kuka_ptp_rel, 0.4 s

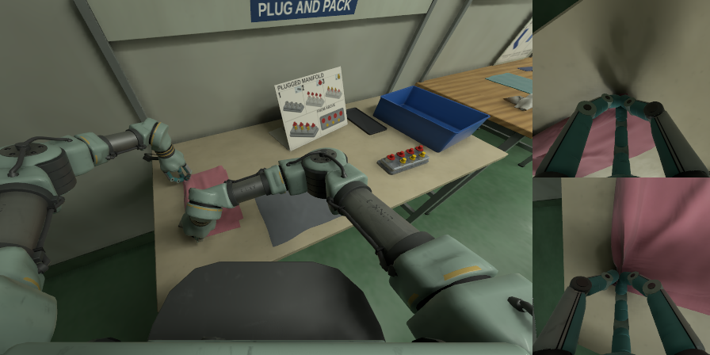R joints 76 -9 -104 92 -140 69 6, 384 235 22, 14 39 -91, -5 -91 -40, 1, tips 0 -13 147, 5 3 148, -6 3 149. L joints 84 40 -106 63 -109 76 29, 621 349 22, 11 -1 -99, 90 43 9, 0, tips 0 5 147, 6 -4 146, -11 -6 147. Torso joints 389. Base. Head 0 48. Camera 106 3 602, 66 0 -75, 0 -100 0

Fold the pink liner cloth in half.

R: PTP_REL {A1 -0.22, A2 0.24, A3 -0.06, A4 0.19, A5 -0.80, A6 -0.36, A7 0.37}
R: GRIP(8.0)
R: SET_index({index_x 1.9, index_y 0.5, index_z 1.3})
R: SET_middle({middle_x -1.2, middle_y 0.5, middle_z 0.8})
L: GRIP(5.2)
